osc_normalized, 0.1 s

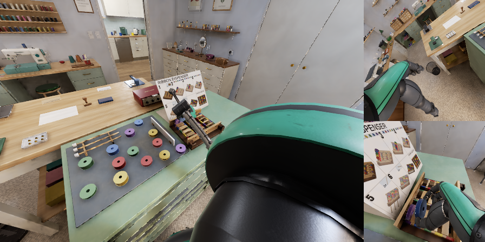R 478 -519 122, 52 -10 -85, -19 -98 0, 33, tips 15 13 125, 15 77 125, 6 45 63, -10 43 56, -22 42 50. L 396 451 455, 0 0 -100, -100 0 0, 96, tips 15 12 123, 21 -106 124, 4 -106 125, -13 -107 122, -28 -104 102. Base. Head -48 37. Camera 102 -64 563, 50 -59 -63, -74 -67 4

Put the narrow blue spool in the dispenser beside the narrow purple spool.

[0.011, -0.005, -0.053, -0.002, -0.009, 0.000, 0.63, 0.000, 0.000, 0.000, 0.000, 0.000, 0.000, 0.000, 0.000, 0.000, 0.000, 0.000, 0.000, 0.000, 0.000, 0.000, 0.000, 0.000, 0.000, 0.000, 0.000, 0.000, -1.00, 0.000, 0.000, 0.000, 0.000, 0.000, 0.000, 0.000, 0.000, 0.000, 0.000, 0.000, 0.000, 0.000, 0.000, 0.000, 0.000, 0.000, 0.000, 0.000, 0.000]
